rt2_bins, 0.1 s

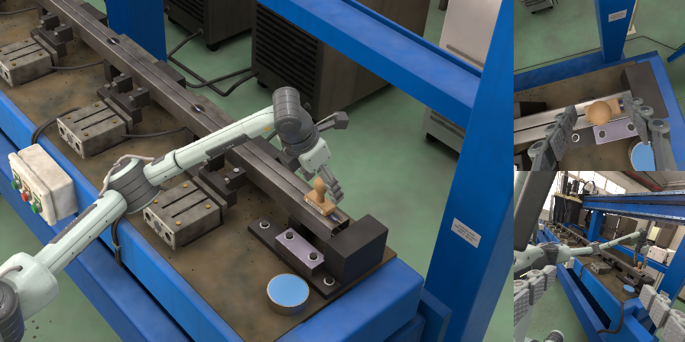R 351 -80 321, -16 98 -7, 99 17 3, 116. L 583 599 171, 30 27 -91, 67 -74 0, 70. Camera 529 -439 1141, -5 74 -67, 100 9 2

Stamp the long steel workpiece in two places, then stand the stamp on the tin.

0 128 128 128 128 128 128 0 128 128 128 128 128 128 189
